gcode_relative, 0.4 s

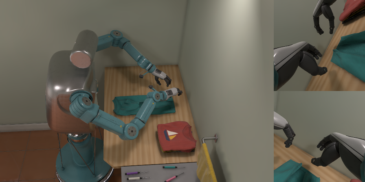R 664 16 897, 37 44 -82, 90 4 43, 43, tips 15 18 124, 21 76 125, 4 76 126. L 625 150 872, 31 1 -95, -82 50 -27, 43, tips 15 -18 124, 21 -76 126, 4 -76 125. Base. Camera 221 -1229 2220, 11 70 -71, 99 -14 2

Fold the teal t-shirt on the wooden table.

T1 G91 G1 X-24.2 Y-23.9 Z-12.1 A-15.7 B10.1 C-2.3 S43.5
T2 G91 G1 X0.0 Y0.0 Z0.0 A0.0 B0.0 C0.0 S43.4
